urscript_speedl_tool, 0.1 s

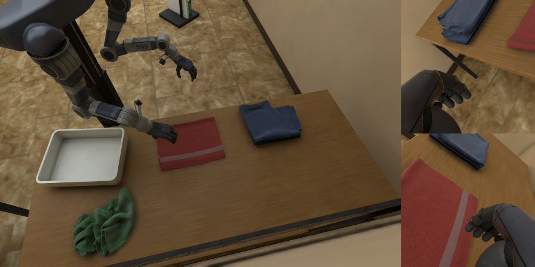R -188 899 509, 0 100 0, 100 0 9, 70, tips 15 4 124, 21 89 125, 4 89 125, -12 90 121, -27 91 109. L -101 923 926, 0 100 0, -96 0 29, 66, tips 15 -8 124, 21 -89 126, 4 -89 125, -12 -90 122, -27 -91 108. Base. Camera 1079, -1 86 50, 100 1 0

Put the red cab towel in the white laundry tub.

speedl(in_tool([-0.040, 0.082, 0.059, 0.02, 0.01, -0.29]), a=5) # right
rq_move(72) # right
set_thumb([0.000, 0.000, 0.000]) # right
set_index([0.000, 0.000, 0.000]) # right
set_middle([0.000, 0.000, 0.000]) # right
set_ring([0.000, 0.000, 0.000]) # right
set_little([0.000, 0.000, 0.000]) # right
speedl(in_tool([0.161, -0.072, 0.027, -0.02, -0.01, -0.08]), a=5) # left
rq_move(72) # left
set_thumb([0.000, 0.013, 0.000]) # left
set_index([0.000, 0.000, 0.000]) # left
set_middle([0.000, 0.000, 0.000]) # left
set_ring([0.000, 0.000, 0.000]) # left
set_little([0.001, 0.012, 0.012]) # left
set_base([0.000, 0.000, 0.00])
